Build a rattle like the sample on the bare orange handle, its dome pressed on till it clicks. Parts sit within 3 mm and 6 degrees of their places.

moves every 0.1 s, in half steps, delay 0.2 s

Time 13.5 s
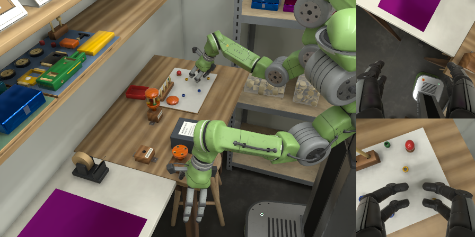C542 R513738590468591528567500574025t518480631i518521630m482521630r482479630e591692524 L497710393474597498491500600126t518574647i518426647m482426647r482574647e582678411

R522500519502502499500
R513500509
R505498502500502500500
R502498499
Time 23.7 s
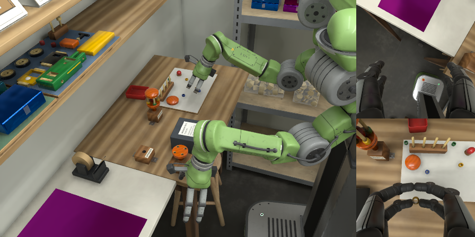C542 R501720539459591511526500596000t518491630i518504630m482513630r482487630e597690513 L497710393474597498491500600126t518574647i518426647m482426647r482574647e582678411

R489480395498474501500
R497484393498474501500
R504488395498474501500t500502499
R506488394498474501500
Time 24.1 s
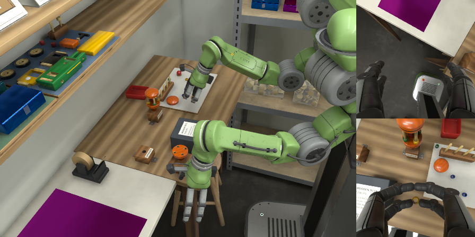C542 R498716516458591503507500600000t518492631i518504630m482513630r482487630e596689511 L497710393475597498491500600126t518574647i518426647m482426647r482574647e582678411

R508486393497474499500
R508488393497476499500
R508490393498476501500i500498498
R507488396498474501500t500501499
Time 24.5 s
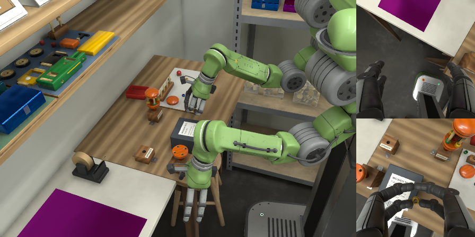C542 R499714492458591495488500599000t518492630i518504630m482513630r482487630e595688508 L497710393474597498491500600126t518574647i518426647m482426647r482574647e582678411

R507488400500474500500
R507490406500478500500
R506490418497480499500
R507492433497482499500
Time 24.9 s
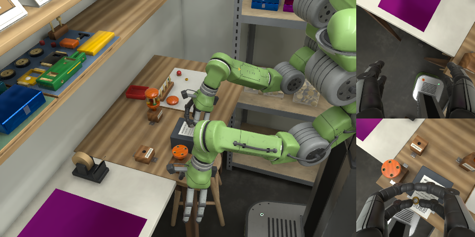C542 R500712469459591489471499596000t518492630i518505630m482513630r482487630e591687504 L497710393475597498491500600126t518574647i518426647m482426647r482574647e582678411

R505492449498488501500
R504494465498492501500
R503496483
hold
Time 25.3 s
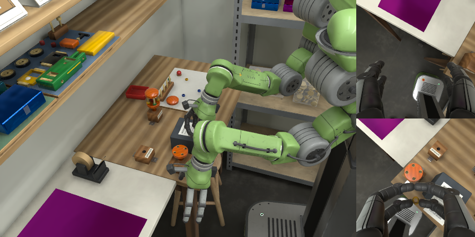C542 R501710457461591484461500592000t518492630i518505630m482513630r482487630e587686500 L497710393474597498491500600126t518574647i518426647m482426647r482574647e582678411

hold
hold
hold
hold
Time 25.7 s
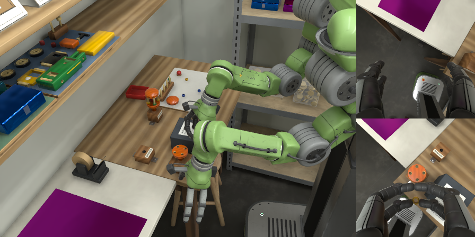C542 R501710456461591483461500592000t518492630i518505630m482513630r482487630e587686500 L497710393474597498491500600126t518574647i518426647m482426647r482574647e582678411

hold
hold
R502500504
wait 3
R484502494500502500500
R465504490500506500500
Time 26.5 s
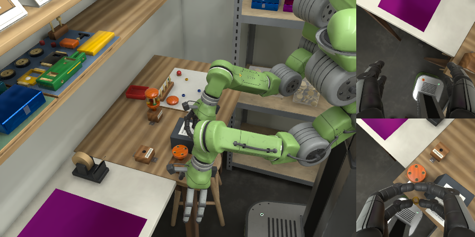C542 R501711457461591483461500592000t518492630i518505630m482513630r482487630e587686500 L497710393474597498491500600126t518574647i518426647m482426647r482574647e582678411

R451508485500510500500
R449512484501510502500
R468520488499506503500
R489526496
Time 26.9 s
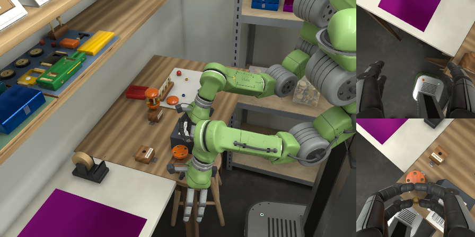C542 R491713454461591486467500594000t518492630i518505630m482513630r482487630e579684496 L497710393474597498491500600126t518574647i518426647m482426647r482574647e582678411

R503518501
hold
R505498502500500500500
hold
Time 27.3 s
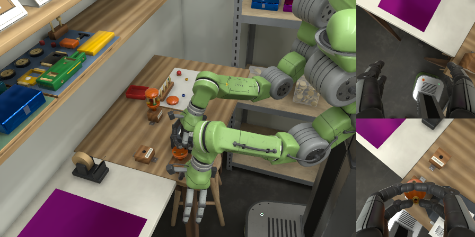C542 R489717453460591486468500595000t518492630i518505630m482513630r482487630e579685496 L497710393474597498491500600126t518574647i518426647m482426647r482574647e582678411

hold
hold
hold
hold
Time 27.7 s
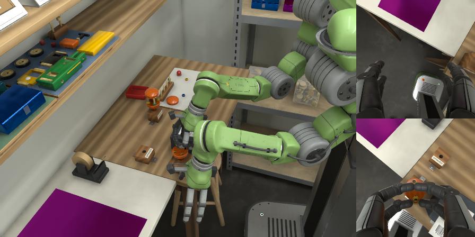C542 R489717453460591486468500595000t518492630i518505630m482513630r482487630e579685496 L497710393475597498491500600126t518574647i518426647m482426647r482574647e582678411

R501510502
R501522502500502500500
R501524502
R503518501
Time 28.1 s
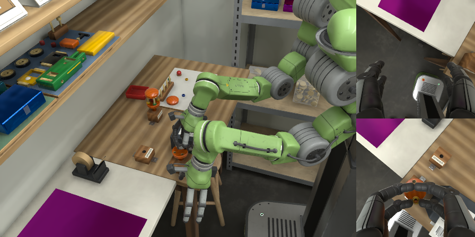C542 R489720453460591487468500595000t518492630i518505630m482513630r482487630e579686496 L497710393474597498491500600126t518574647i518426647m482426647r482574647e582678411

R503508501
hold
hold
hold
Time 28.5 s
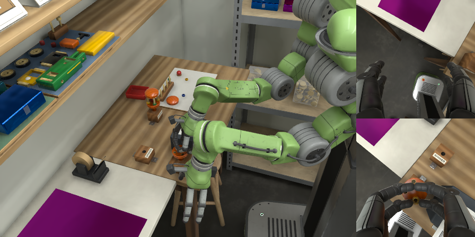C542 R489722453460591487468500595000t518492630i518505630m482513630r482487630e580687496 L497710393474597498491500600126t518574647i518426647m482426647r482574647e582678411

Ri500498499
Rt500498500i500502500m500501500r500499500
Rt500492501i500510501m500504501r500496501
Rt500488502i500515501m500507501r500493501
Rt500490501
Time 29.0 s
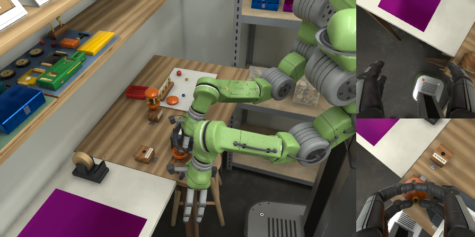C542 R489722453460591487468500595001t518489630i518507630m482514630r482486630e580687496 L497710393475597498491500600126t518574647i518426647m482426647r482574647e582678411

Rt500495499i500509500
hold
Rt500500499
hold
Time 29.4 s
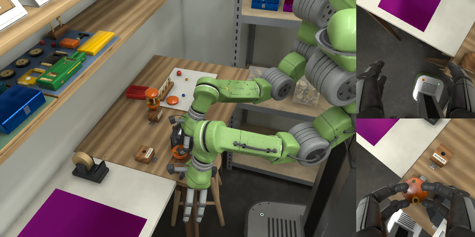C542 R489722453460591487468500595024t518480630i518520631m482520631r482480631e580687496 L497710393474597498491500600126t518574647i518426647m482426647r482574647e582678411

hold
R501496502
R502482504
R502468510500502500500
R500472538500510500500
R497486570500520500500
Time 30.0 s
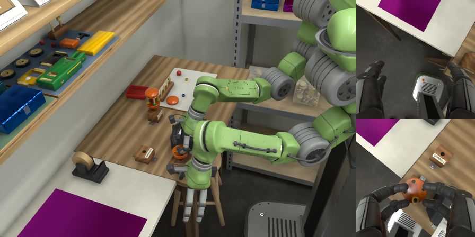C542 R489718454460591487469500595025t518480630i518521631m482520631r482480631e579686496 L497710393475597498491500600126t518574647i518426647m482426647r482574647e582678411

R494496591500526500500
R493500600500528500500
R492500603500528500500
R492500603500530500500
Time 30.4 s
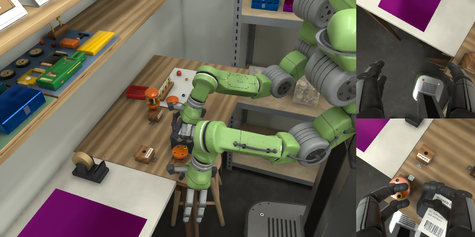C542 R487717472458591494486501599025t518480630i518521631m482520631r482480631e582687501 L497710393474597498491500600126t518574647i518426647m482426647r482574647e582678411

R492502603503530501500
R492502603503528501500
R492502603502528499500
R492500601500530500500
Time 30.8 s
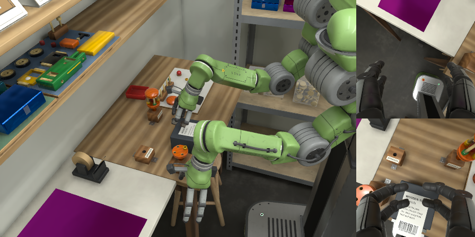C542 R485717495458591503508501600025t518480630i518521631m482520631r482480631e583687506 L497710393474597498491500600126t518574647i518426647m482426647r482574647e582678411

R492500603501530502500
R492502603503530501500
R492502601502530499500
R490502602502530499500
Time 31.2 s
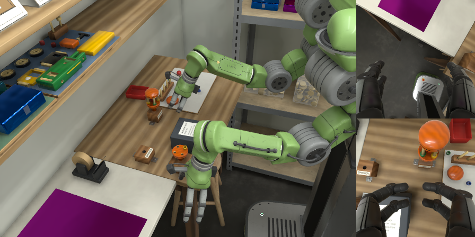C542 R483718518459591512530501595025t518480630i518521631m482520631r482480631e581687510 L497710393474597498491500600126t518574647i518426647m482426647r482574647e582678411

R490502602502528499500
R489504600501528502500
R489504600501530502500
R489506600502530499500
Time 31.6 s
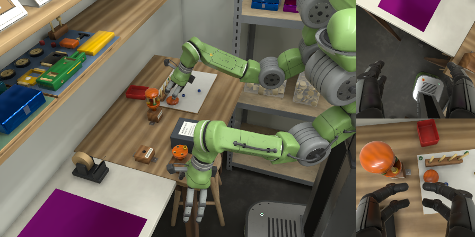C542 R481719541463591521550501586025t518480630i518521631m482520631r482480631e576686516 L497710393474597498491500600126t518574647i518426647m482426647r482574647e582678411

R487506601502530499500
R487506601501530502500
R487506601501530502500
R487504601503530501500
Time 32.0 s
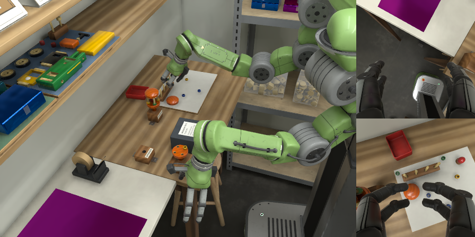C542 R478720564470591528569500573025t518480630i518521631m482520631r482480631e568683523 L497710393474597498491500600126t518574647i518426647m482426647r482574647e582678411

R486504599503528501500
R487508596501528502500
R487520587501528502500
R486532575501526502500
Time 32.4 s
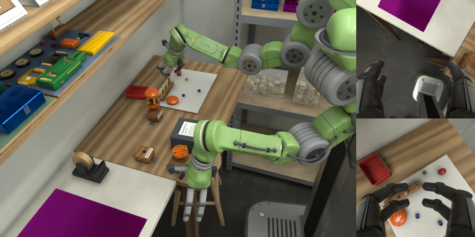C542 R475722586477591534583500556025t518480630i518521631m482520631r482480631e559678533 L497710393474597498491500600126t518574647i518426647m482426647r482574647e582678411

R487544548501520502500
R491548524503514501500
R494542511503510501500
R495530504501506502500
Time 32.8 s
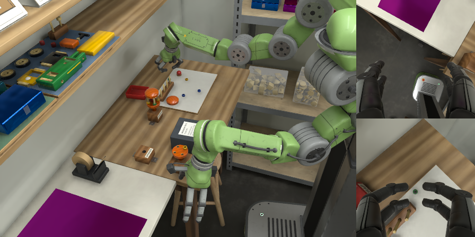C542 R473731598482591537591500543025t518480630i518521631m482520631r482480631e552673539 L497710393474597498491500600126t518574647i518426647m482426647r482574647e582678411

R498516501
hold
hold
hold
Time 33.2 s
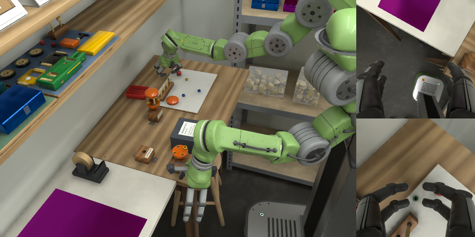C542 R472736600484591539592500539025t518480630i518521631m482520631r482480631e551672540 L497710393474597498491500600126t518574647i518426647m482426647r482574647e582678411

hold
hold
R503498497
R502498495
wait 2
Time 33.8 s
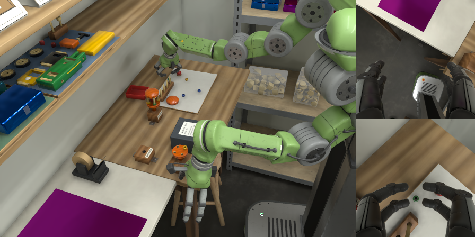C542 R472736599483591539592500539025t518480630i518521631m482520631r482480631e551673539 L497710393474597498491500600126t518574647i518426647m482426647r482574647e582678411

hold
R502510499
R502522499500498500500
R501528497500496500500
R502526499502496499500
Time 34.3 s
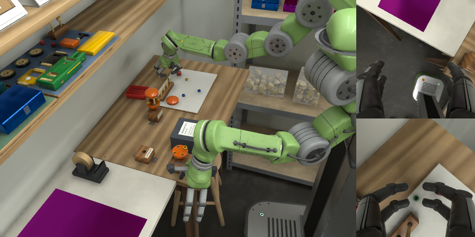C542 R472739599483591538592500540025t518480630i518521631m482520631r482480631e550673540 L497710393474597498491500600126t518574647i518426647m482426647r482574647e582678411

R502522499502496499500
R501516497501496502500
hold
R504504498
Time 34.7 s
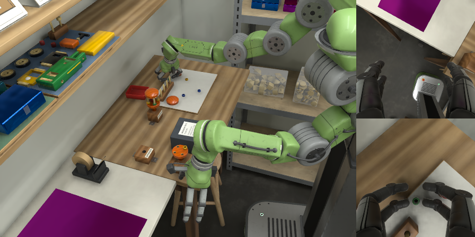C542 R471744599483591539591499542025t518480630i518521631m482520631r482480630e550673540 L497710393474597498491500600126t518574647i518426647m482426647r482574647e582678411

R504504498
hold
Rt500503500i500497500m500498501r500502501
Rt500505500i500495500m500496500r500504500
Ri500495500
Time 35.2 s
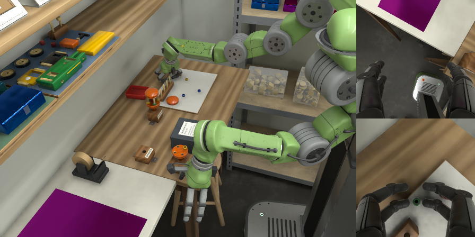C542 R471744599482590539590500543024t518480630i518520631m482521630r482480630e550673540 L497710393474597498491500600126t518574647i518426647m482426647r482574647e582678411

Rt500504500i500495500m500495500r500505500
Ri500495500m500495500r500505500
Ri500495500
Rt500502500i500495500m500496501r500504501
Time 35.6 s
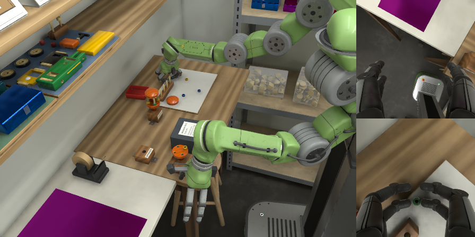C542 R471744599482590538590500543013t518486630i518514631m482516630r482484630e550673540 L497710393474597498491500600126t518574647i518426647m482426647r482574647e582678411

Rt500503500i500495500m500496501r500504501
Rt500503500i500495500m500501501r500499501
Rt500504500i500495500m500501500r500499500
Rt500504500i500495500
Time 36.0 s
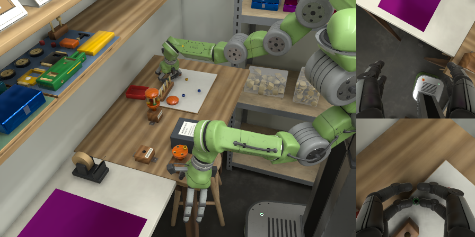C542 R471744599482590538590500543003t518489630i518508631m482514631r482486631e550673540 L497710393474597498491500600126t518574647i518426647m482426647r482574647e582678411

Rt500504500
Rt500504500
Rt500504500
Rt500500499i500498498m500500501r500501500
Rt500500498i500495497m500498499r500503499
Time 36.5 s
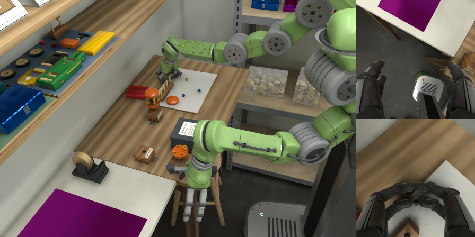C542 R471744599482590538590500543000t518492630i518505631m482514630r482486630e550673540 L497710393474597498491500600126t518574647i518426647m482426647r482574647e582678411

Ri500495497
R504500498t500502499i500495498m500497500
R504496498m500497500
R504492498
R504486500
R504478500m500498499
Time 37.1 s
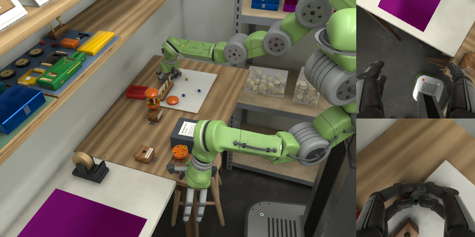C542 R471743599482591538591500542000t518492631i518504631m482514630r482487630e550674540 L497710393475597498491500600126t518574647i518426647m482426647r482574647e582678411

R502468499
R499458498
R501460497t500502499i500497498
R504474498
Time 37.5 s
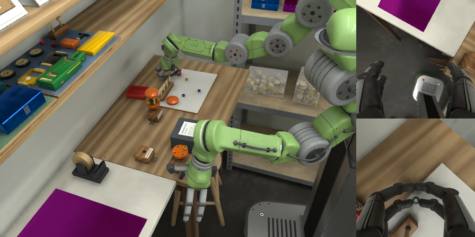C542 R471737599482590539590500543000t518492631i518504631m482514630r482487630e551673539 L497710393474597498491500600126t518574647i518426647m482426647r482574647e582678411

hold
Rt500501499
hold
R502496499
R506480493500498500500
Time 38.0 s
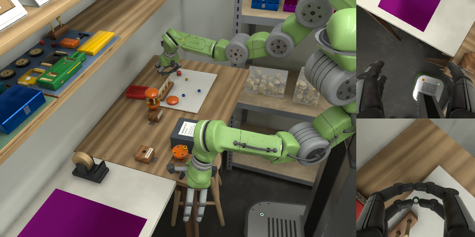C542 R471734599482590539591500543000t518491631i518504631m482514630r482487630e551673539 L497710393474597498491500600126t518574647i518426647m482426647r482574647e582678411

R510462484500494500500
R514448469499490498500
R518442452499484498500
R517456426500476500500
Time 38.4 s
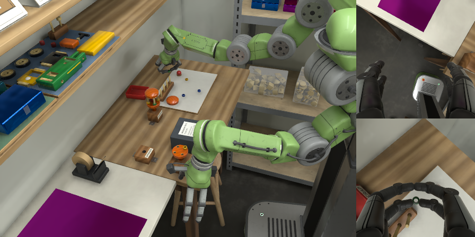C542 R473725594480591537588500548000t518491631i518504631m482513630r482487630e554674537 L497710393475597498491500600126t518574647i518426647m482426647r482574647e582678411

R515478405500472500500i500498498
R516488396499470498500
R514490392499470498500
R514492392499470498500t500501499
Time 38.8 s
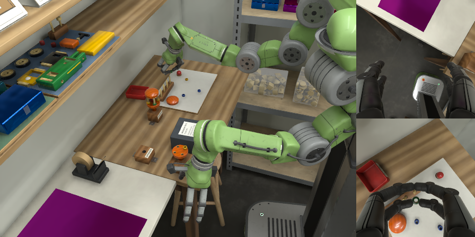C542 R476721577473590533578500563000t518491630i518504631m482513630r482487630e563680528 L497710393475597498491500600126t518574647i518426647m482426647r482574647e582678411

R515492394499468498500
R516492396497468499500
R515490394498468501500
R512490393500470500500
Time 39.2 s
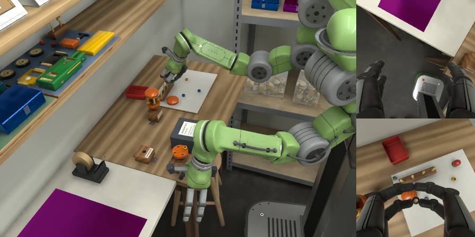C542 R479718550466591525558500581000t518491630i518504630m482514630r482487630e571684519 L497710393475597498491500600126t518574647i518426647m482426647r482574647e582678411

R512492393499470498500
R510494394499468498500
R510494394497468499500
R510494394497470499500
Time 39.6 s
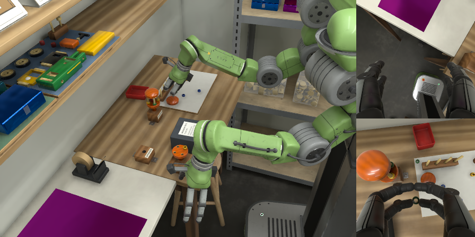C542 R481717530461590518541499591000t518491630i518504630m482514630r482487630e577686513 L497710393475597498491500600126t518574647i518426647m482426647r482574647e582678411

R509492395498470501500
R509494396500470500500
R509494396500468500500
R509494395497468499500
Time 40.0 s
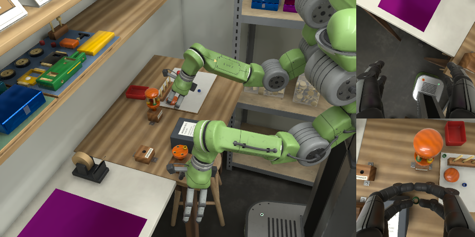C542 R482715503458591508516499599000t518491630i518504630m482514630r482487630e580686508 L497710393475597498491500600126t518574647i518426647m482426647r482574647e582678411

R509494395497470499500
R509492396498470501500
R509492396498470501500
R509494396498470501500
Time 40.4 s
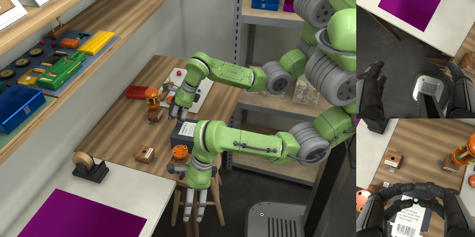C542 R484714480458591498493499600000t518491630i518504630m482514630r482487630e579685503 L497710393475597498491500600126t518574647i518426647m482426647r482574647e582678411

R509494396498470501500
R510494403497470499500
R507492411497472499500
R506496422498476501500
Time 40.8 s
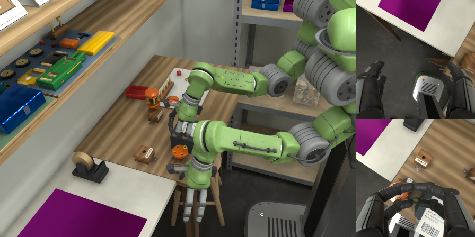C542 R485713457460591488471500596000t518491630i518504630m482514630r482487630e576684496 L497710393474597498491500600126t518574647i518426647m482426647r482574647e582678411

R507502439498482501500
R506514466498490501500
R504522489
R503516501
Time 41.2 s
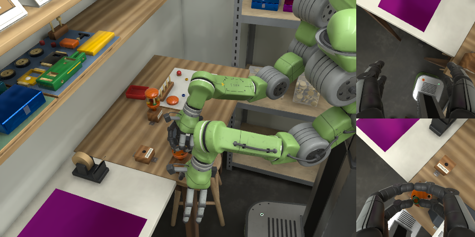C542 R486715445461591483461500592000t518491630i518504630m482513630r482487630e574683492 L497710393475597498491500600126t518574647i518426647m482426647r482574647e582678411

hold
R501498502500500500500
hold
R503498501
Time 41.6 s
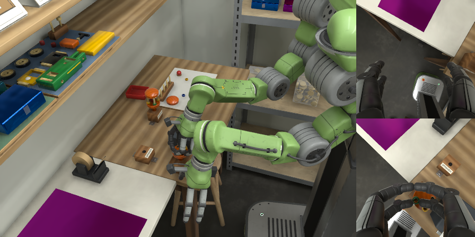C542 R486717446461591483460500592000t518491630i518504630m482514630r482487630e574683492 L497710393474597498491500600126t518574647i518426647m482426647r482574647e582678411

hold
hold
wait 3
R503500505
hold
